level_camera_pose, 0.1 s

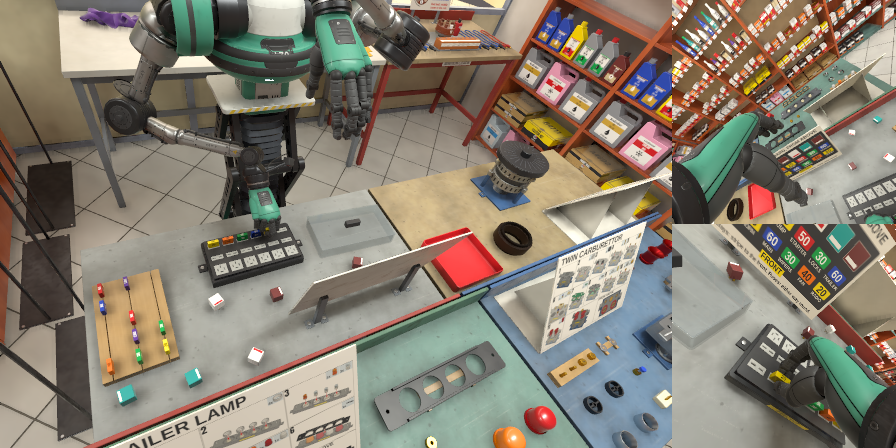R -43 820 677, 0 100 -5, 49 -4 -87, 4, tips 14 35 124, 20 55 125, 8 54 125, -10 43 56, -22 42 51. L 42 317 529, 0 100 0, -46 0 89, 96, tips 15 12 123, 21 -106 124, 4 -106 125, -13 -107 122, -28 -104 102. Base. Camera 871, 14 74 66, 98 -19 0
R489705419500600495549496413004t500500500i500500500m500500500r500500500l500500500 L511579382500600500454500589096t500500500i500500500m500500500r500500500l500500500 B500500500

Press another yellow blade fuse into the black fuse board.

R489705419500600496549496413006t499498500i498501500m499501500r500499500l501499501
